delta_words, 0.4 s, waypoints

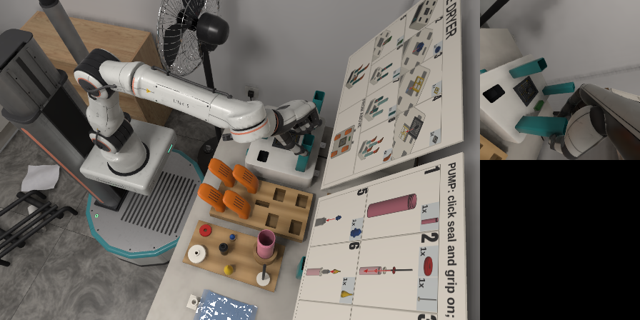R 159 796 510, 54 82 -19, 32 0 95, 21, tips 22 37 176, 21 94 178, 9 64 89, -14 61 80, -31 59 72. Base. Camera 979, -4 87 50, 100 4 0

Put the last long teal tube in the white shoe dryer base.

R down 6 close 15t501513497i502488497m500499501r499500500l501500500 B499500500
